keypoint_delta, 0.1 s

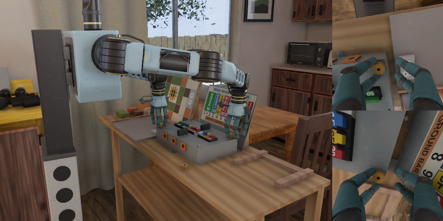R 286 416 1150, -1 100 0, 67 1 74, 42, tips 18 -33 132, 19 25 131, -19 25 131, -19 -25 131. L -39 416 1316, 1 100 0, -38 0 92, 38, tips 18 24 131, 19 -31 132, -19 -22 131, -19 24 131. Base. Camera 497, 0 26 96, 100 2 0

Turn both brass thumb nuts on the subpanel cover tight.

R464500506509501508496500493t500511499i500500500m500500500r500501500 L483501472501499497497499505t500502501i500506499m500497501r500502501 B500500500
